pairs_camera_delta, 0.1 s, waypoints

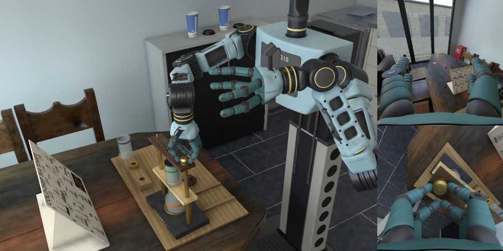R -7 98 1163, 5 86 52, -94 -13 31, 23, tips 18 -20 130, 19 20 131, -19 7 127, -19 -6 128. L 69 -76 796, -99 16 -3, -11 -53 84, 112, tips 19 66 131, 19 -66 131, -19 -66 131, -19 66 131. Base. Camera 992, -6 -86 -51

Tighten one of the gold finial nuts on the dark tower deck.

R: position x=+0 y=+0 z=+0 rotation rx=-0.3 ry=-0.1 rz=+0.0 grip=+23 thumb thumb_x=+1 thumb_y=-13 thumb_z=+0 index index_x=+0 index_y=+11 index_z=+0 middle middle_x=+0 middle_y=+18 middle_z=+3 ring ring_x=+0 ring_y=-19 ring_z=+3 | L: position x=+0 y=+0 z=+0 rotation rx=+0.1 ry=+0.7 rz=+0.3 index index_x=+0 index_y=+0 index_z=+0 | base forward=+0 left=+1 turn_left=+0.0
